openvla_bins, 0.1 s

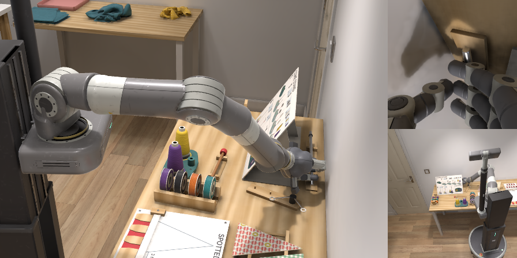R 411 135 1659, 67 20 71, -74 13 66, 0, tips 0 -10 176, 30 3 177, 0 10 179, -30 9 177. Base. Camera 1010, 1 -86 -51

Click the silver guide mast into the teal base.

127 130 124 128 128 128 0 128 128 128 128 128 128 128 128 128 128 128 128 128 128 128
